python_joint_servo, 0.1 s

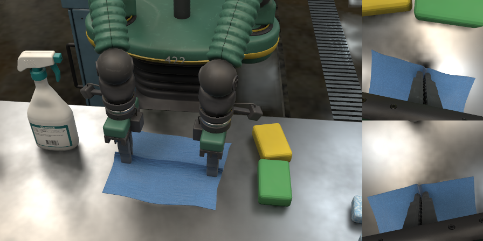R joints -13 36 2 99 -2 46 112, 501 -82 4, 0 0 -100, -100 10 0, 3. L joints 3 38 16 96 -13 47 -76, 521 122 4, 1 0 -100, 100 -9 1, 3. Torso joints 614. Base. Camera 1203 132 786, -73 -9 -68, -11 99 -1
right.servo_j([-0.226, 0.620, 0.043, 1.724, -0.038, 0.801, 1.958])
right.gripper.move(0.003)
left.servo_j([0.044, 0.660, 0.275, 1.682, -0.227, 0.825, -1.335])
left.gripper.move(0.003)
torso.move(0.614)
base.move(0.000, 0.000, 0.000)

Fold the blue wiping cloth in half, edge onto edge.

right.servo_j([-0.226, 0.627, 0.045, 1.719, -0.035, 0.801, 1.957])
right.gripper.move(0.005)
left.servo_j([0.046, 0.666, 0.273, 1.681, -0.228, 0.823, -1.337])
left.gripper.move(0.005)
